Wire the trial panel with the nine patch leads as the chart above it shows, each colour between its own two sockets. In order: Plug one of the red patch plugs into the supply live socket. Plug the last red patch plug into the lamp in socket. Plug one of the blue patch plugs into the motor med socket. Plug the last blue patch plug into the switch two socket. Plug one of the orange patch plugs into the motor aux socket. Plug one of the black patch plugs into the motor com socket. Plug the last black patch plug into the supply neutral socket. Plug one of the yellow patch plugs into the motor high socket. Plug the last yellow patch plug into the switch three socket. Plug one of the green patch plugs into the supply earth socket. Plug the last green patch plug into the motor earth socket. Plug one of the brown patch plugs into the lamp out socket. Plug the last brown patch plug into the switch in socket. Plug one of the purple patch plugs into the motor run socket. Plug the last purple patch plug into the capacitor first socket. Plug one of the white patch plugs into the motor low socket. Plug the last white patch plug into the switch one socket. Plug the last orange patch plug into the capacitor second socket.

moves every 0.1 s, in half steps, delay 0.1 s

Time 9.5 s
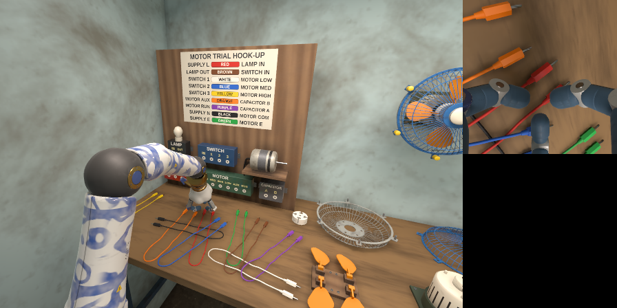C519 R473621442504589545590477538022t500481633i516510633m484510633e449536340

R501536509517498499500
R501534509511498499500
R502528507506500500500
R501520504
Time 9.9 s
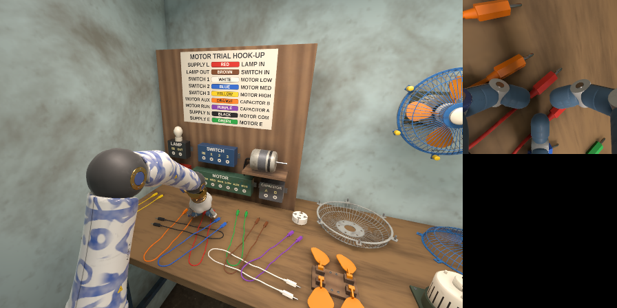C519 R473629444503583555589472536022t500481633i516510633m484510633e451536341

R499512502
R499508504
R499506508500498500500m499500500
Rt500502500i498498500m502498500
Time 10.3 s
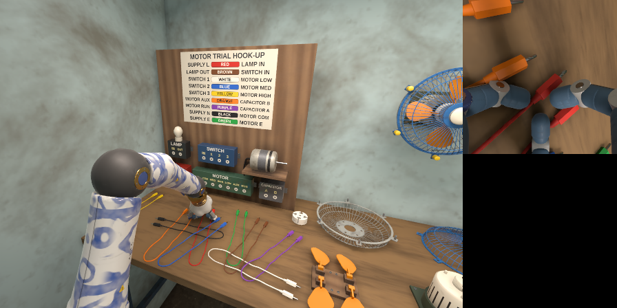C519 R473631445504583556589472536021t500481632i516510633m484510632e452537342

Rt500505500i496497500m503497500
Ri496497500
R499506504t500504501i495497500m503497501
Rt500504501i495497500m503497501
